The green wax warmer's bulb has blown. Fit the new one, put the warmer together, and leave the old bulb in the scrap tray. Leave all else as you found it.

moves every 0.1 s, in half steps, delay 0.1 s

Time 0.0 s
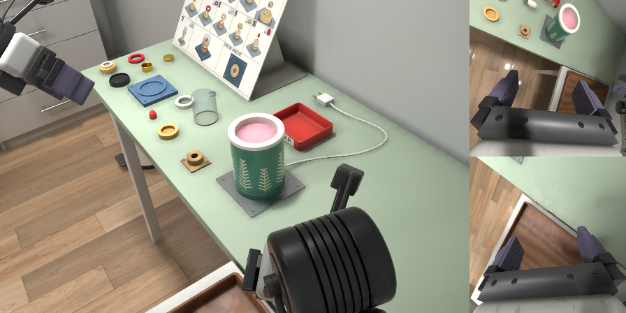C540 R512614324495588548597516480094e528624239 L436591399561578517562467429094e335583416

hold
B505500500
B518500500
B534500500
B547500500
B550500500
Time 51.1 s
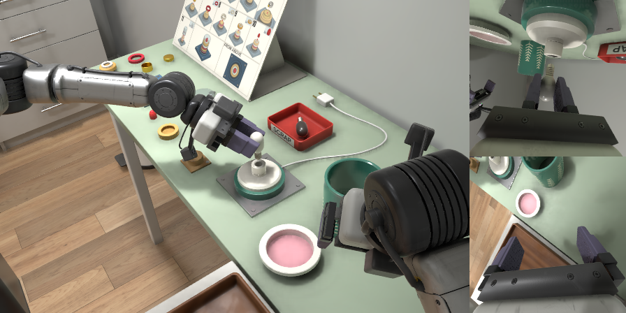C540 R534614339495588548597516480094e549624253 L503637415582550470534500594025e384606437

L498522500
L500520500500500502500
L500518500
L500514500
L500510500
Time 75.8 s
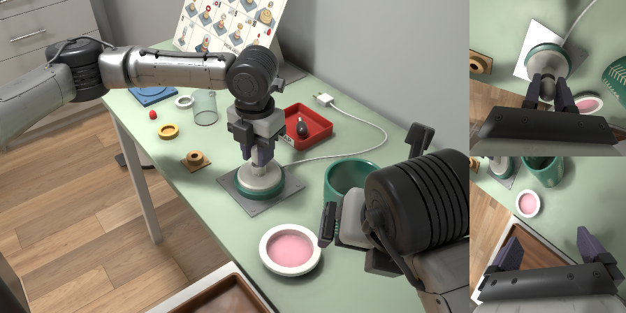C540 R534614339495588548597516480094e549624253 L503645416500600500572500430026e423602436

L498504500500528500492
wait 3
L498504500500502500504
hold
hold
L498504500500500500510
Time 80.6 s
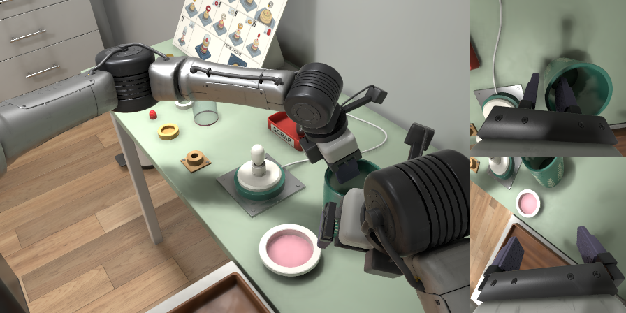C540 R534614339495588548597516480094e549624253 L540641399532594510528501404031e449601424

hold
hold
hold
hold
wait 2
L500478500
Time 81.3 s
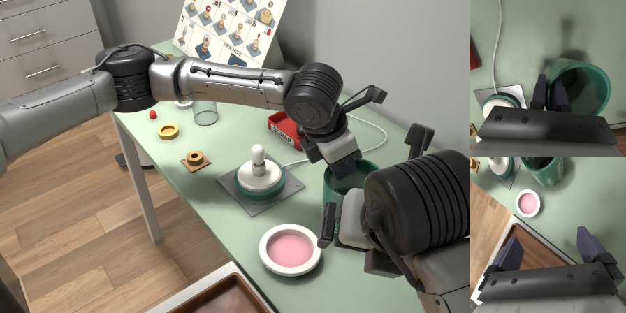C540 R534614339495588548597516480094e549624253 L540641399532594510528500404011e449601424

L500450500500498500500
L502416500498496498500
L498396502498492498500
L484390510498488500500
L467398519498488500500
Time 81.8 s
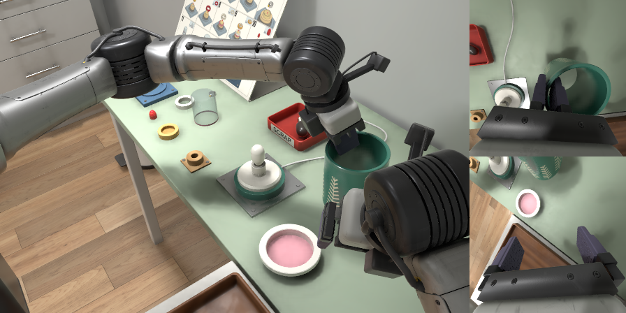C540 R534614339495588548597516480094e549624253 L539624400532594511532500405011e450594425

L442430538500488500500
L420460551500488500500
L409484557498488500500e409494543
L404494559498488500500e401498540
L404500559500488500500e400502534
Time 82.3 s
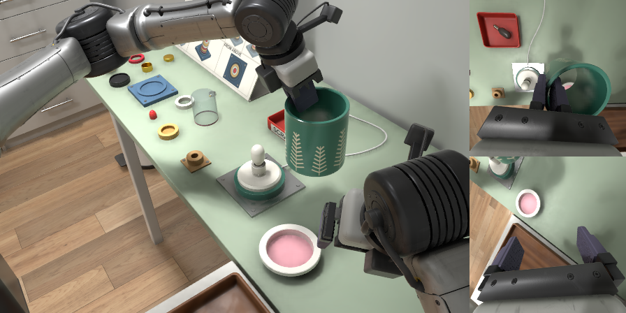C540 R534614338495588548597516480094e549624253 L521611411531594515542500409011e436587433

L406504559500490500500e399502528
L413524554498488500500e404512520
L426544548498488500500e413518513
L453564529500488500500e438524507
L480568513500492500500
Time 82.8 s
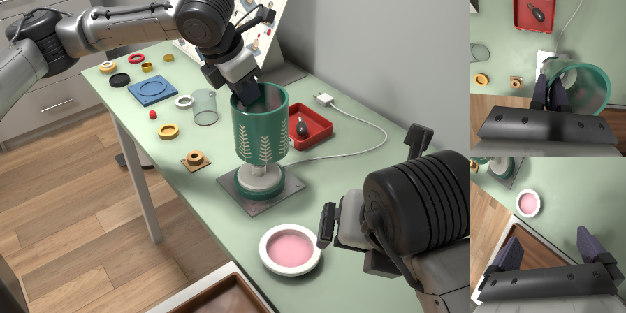C540 R534614339495588548597516480094e549624253 L499617425529594518552500414011e411589439

L496560501498494500500
L500540500498496500500
L500522500
L500512500
hold
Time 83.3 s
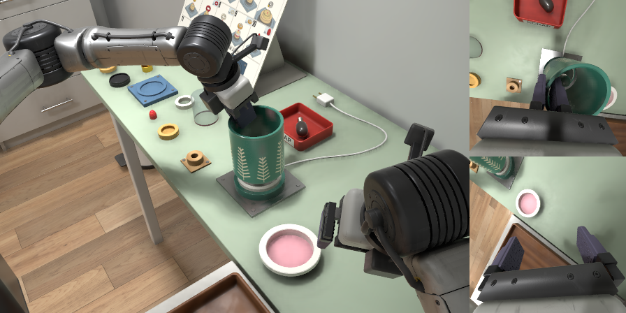C540 R534614339495588548597516480094e549624253 L498630426528594519555500417011e407594439

hold
hold
hold
L500510502
L500522502498500498500
L500528500
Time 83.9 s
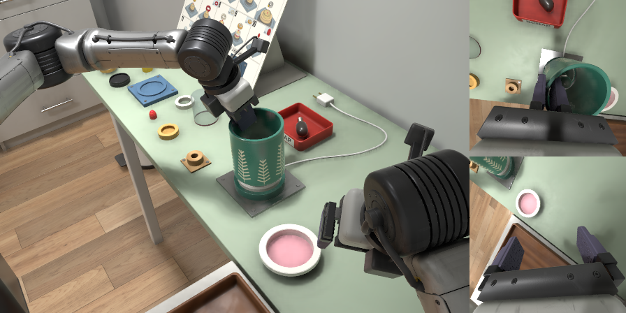C540 R534614339495588548597516480094e549624253 L498632426528594519555500417011e407595439

L500526500500500500515
hold
L502504500
hold
hold
